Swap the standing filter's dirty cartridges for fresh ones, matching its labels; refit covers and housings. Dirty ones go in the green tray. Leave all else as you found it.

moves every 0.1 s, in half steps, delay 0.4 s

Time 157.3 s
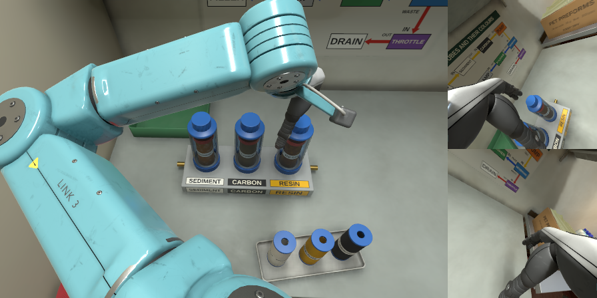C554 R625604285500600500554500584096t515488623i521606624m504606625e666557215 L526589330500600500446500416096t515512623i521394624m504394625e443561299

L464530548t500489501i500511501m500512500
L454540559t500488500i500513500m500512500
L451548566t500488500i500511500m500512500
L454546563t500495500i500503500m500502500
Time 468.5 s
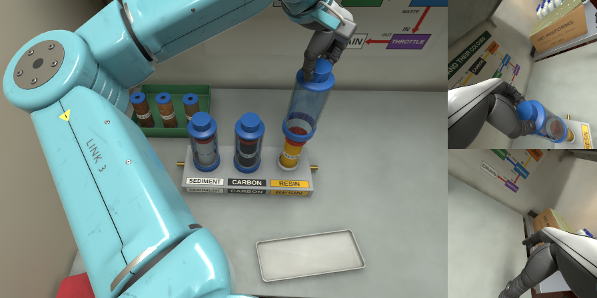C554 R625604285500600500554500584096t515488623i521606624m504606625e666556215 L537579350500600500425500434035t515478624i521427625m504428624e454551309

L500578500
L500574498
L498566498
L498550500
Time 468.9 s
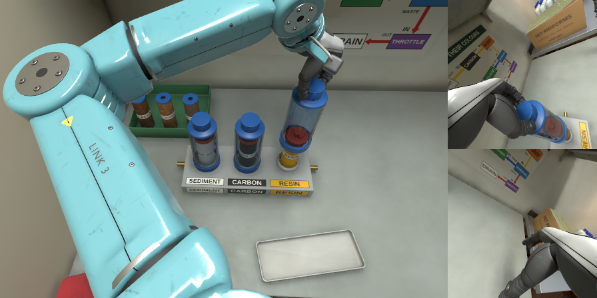C554 R625604285500600500554500584096t515488623i521606624m504606625e666556215 L537589350500600500425500434035t515478624i521427625m504428625e452554308

L500534500
L502522502
L502514502e504498502
L500506502e504494502
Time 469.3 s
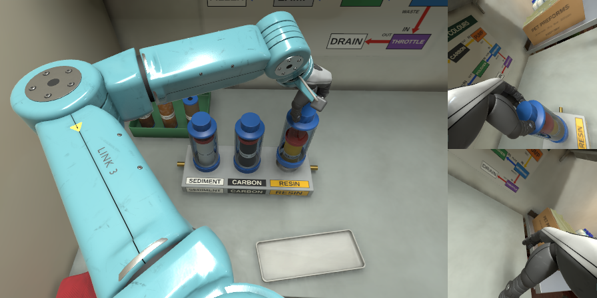C554 R625604285500600500554500584096t515488623i521606624m504606625e666556215 L537607350500600500425500434035t515478624i520427625m504428625e451558307

L500502500
hold
hold
hold
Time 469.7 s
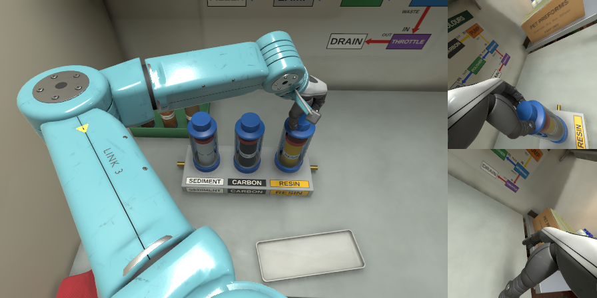C554 R625604285500600500554500584096t515488623i521606624m504606625e666556215 L537613350500600500425500434035t514478624i520427625m504428625e452559307

L502500500500524500500t504462485i500527491m500511496
L500500500500552500500t505460484i500528490m500512496
L500500500500570500500
L502500500500578500500
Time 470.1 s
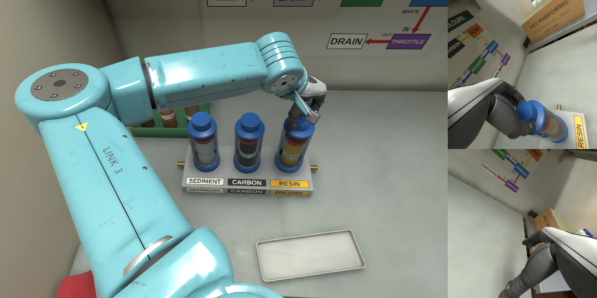C554 R625604285500600500554500584096t515488623i521606624m504606625e666556215 L537613350500600500425500434035t515478624i520427625m504428625e452559307

L502500500500586502500i499528491
L502502500500596500500t504462485i499527491m501511497
L500502498500602500500t504463486i498526492m501510497
L500500498500604500500t504464487i498524492e580508538
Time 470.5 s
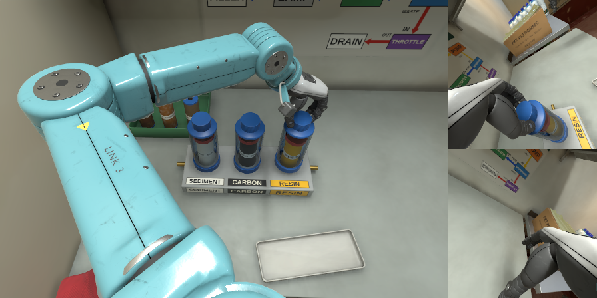C554 R625604285500600500554500584096t515488623i521606624m504606625e666556215 L537613350500600500408500460035t515478624i522427625m503428625e452559308

L502502498500604500500t502481495i499513497m500505498
L502502498500604500500t501500500i501500500m500501500
L500502498502606502500t500501500i501499500m500499500
L500502498502606502500e608494520
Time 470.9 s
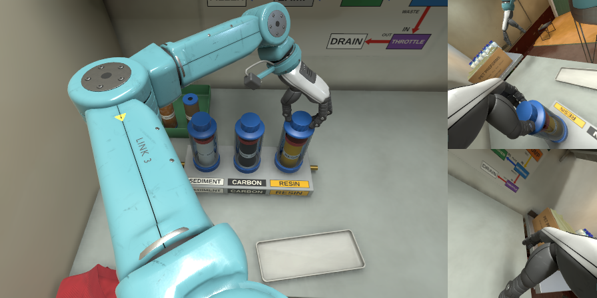C554 R625604285500600500554500584096t515488623i521606624m504606625e666556215 L537613351500600500407500536035t514478624i522427625m504428625e462562314

L500502498502594502500t499499500i500499500m500498500
L500500500502578502500t499500500i500498500m500498500
L500500500502554502500t499507499i500492500m500492500
L500500500502528502500i499494500m500494500
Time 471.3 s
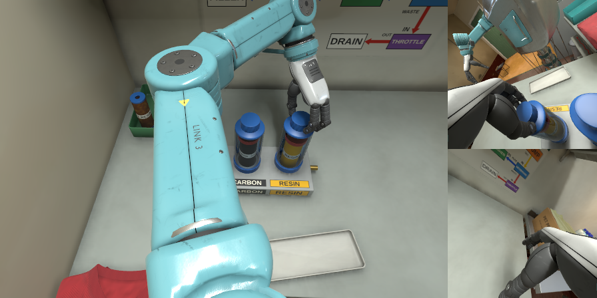C554 R625604285500600500554500584096t515488623i521606624m504606625e666556215 L538614350501600500457501591039t515481624i523426625m503428625e483563321

L498500502502494502500t500505500i499497500
L498500502502460502500t501501500i499500500m501499500e470496500
L498500502500430502500t501499500
L498500500500408500500t501498500
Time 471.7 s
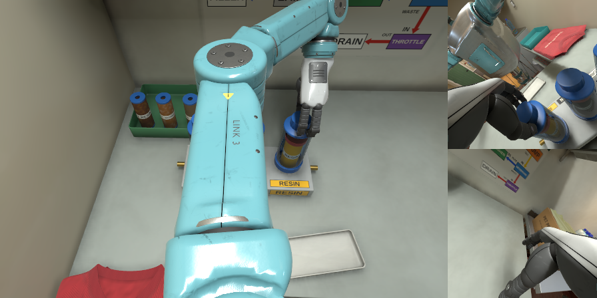C554 R625604285500600500554500584096t515488623i521606624m504606625e666556215 L538614350501600499505501600048t515485624i523421625m503422625e498562322

L500500500500394498500
L498498500500390498500e386500476
L498498500500390500500
L500500500500390498500
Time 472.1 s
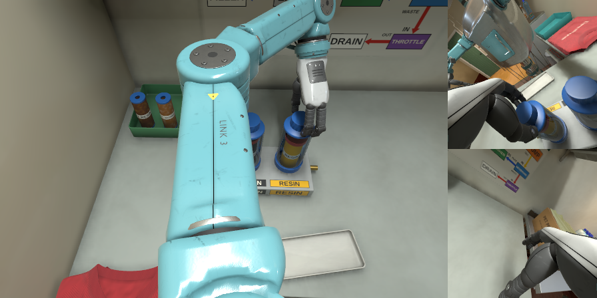C554 R625604285500600500554500584096t515488623i521606624m504606625e666556215 L538614350499600500471500596052t515487624i522420625m504420625e493562322

L500500500500394498500
L500498500500400498500
L500498500500404498500e444478467
L500500498500410498500
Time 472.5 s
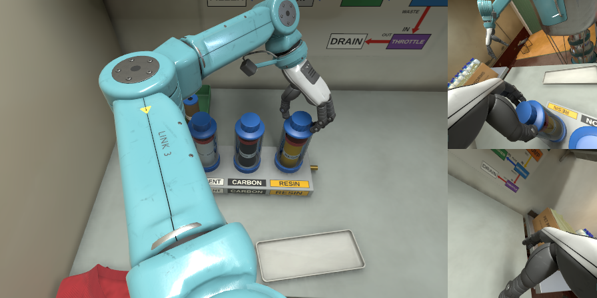C554 R625604285500600500554500584096t515488623i521606624m504606625e666556215 L537614350499600500411499546051t515486624i522420625m504420625e470562317

L500500498500414498500
L502500498500416498500
L502500500500414500500
L502500502500410500500e522514515
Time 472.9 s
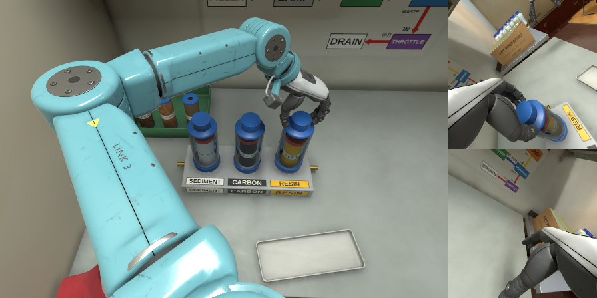C554 R625605285500600500554500584096t515488623i521606624m504606625e666556215 L537614351499600500403499475051t515486624i522420625m504420625e455560309

L502498502500402498500
L500500502500394498500
L500500502502390500500
L502500500500392500500t500497500i499503500m500503500e590506541
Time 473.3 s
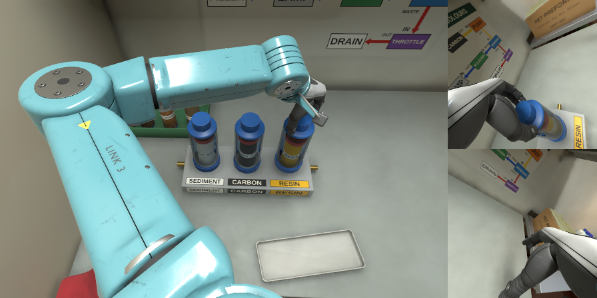C554 R625604285500600500554500584096t515488623i521606624m504606625e666556215 L537614350499600499430499428051t515486624i522420625m504420625e452559308

L500500500500408502500t500495500i499505500m500504500
L500498500500430502500i500505500m500504500
L500500500500462502500t500496500i500504500m500504500
L500500500500492502500t500497500i500501500m500504500
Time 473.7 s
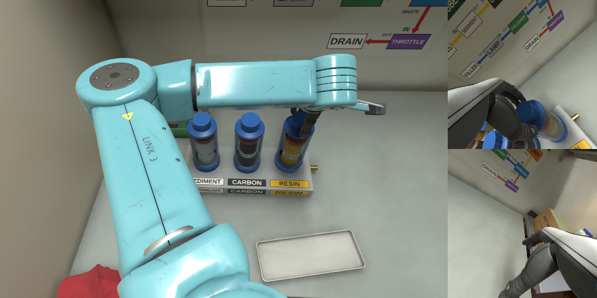C554 R625604285500600500554500584096t515488623i521606624m504606625e666556215 L537614350501600500508500400051t515486624i522420625m504420625e464563314

L500502500500528500500t500497500i500499500
L498502500500558500500t501485497i500510498m500504499
L498502500500586500500t502470491i499521495m500508497e425484472
L500500500500602500500t503464487i499525493m500511496
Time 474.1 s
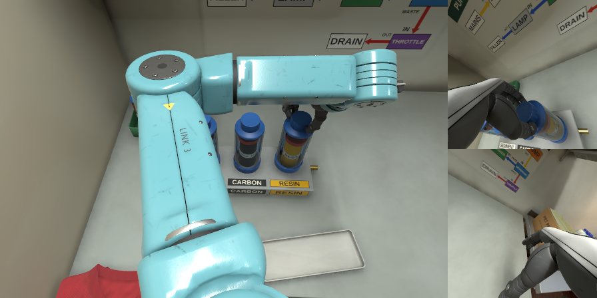C554 R625605285500600500554500584096t515488623i521606624m504606625e666556215 L538613350500600500548500412041t516481624i521425625m504426625e477564319

L500500500498608500500t502469490i499522494m500509497
L500500500498608500500t502471491m501510498
L500500500500600498500t501475493i500519496m501508498
L500500500500592498500t500480495i500516497m501506499
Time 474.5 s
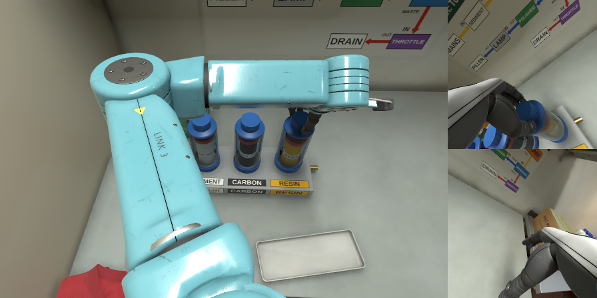C554 R625604285500600500554500584096t515488623i521606624m504606625e666556215 L537614350500600500502500400036t516478624i521426625m504428624e467562316

L500500500500588500500t500484497i500512498m500504499
L500500500500586500500t500489498i499509498m500503499
L500500500500586500500t500493499i499506499m500501500
L500502500500588500500t500495499i499505499e532500522
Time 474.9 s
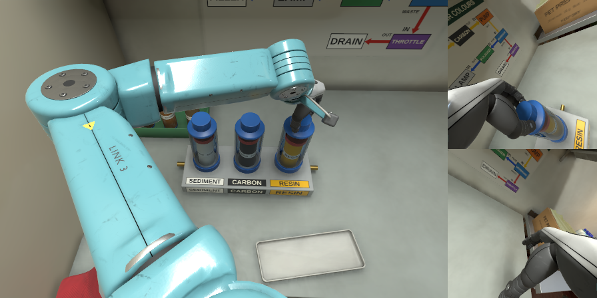C554 R625604285500600500554500584096t515488623i521606624m504606625e666556215 L537614350500600500433500426035t516478624i521426625m504428625e453560308

L500502500500592500500t500493499i500506499
L500500500500600500500t501490498i500508499m500503499
L500502500500606500500t500487497i500510498m501504499
L500502500500610500500t500486497
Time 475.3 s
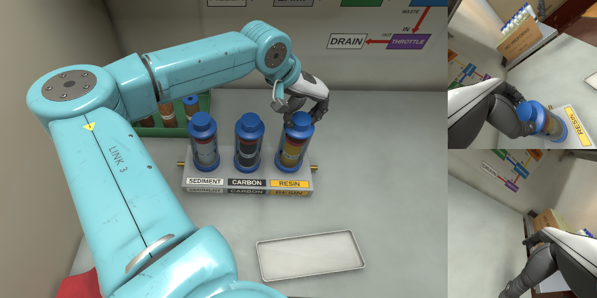C554 R625604285500600500554500584096t515488623i521606624m504606625e666556215 L537614350500600499402500480037t515479624i521426625m504427625e453560308

L500502498502610500500t500485497i500511498m501505499
L500500498502610500500t501485497m500505499e611498530
L500500498502610502500t501486497i499510498m500504499
L500500498502598502500t500494499i499504499m500502499
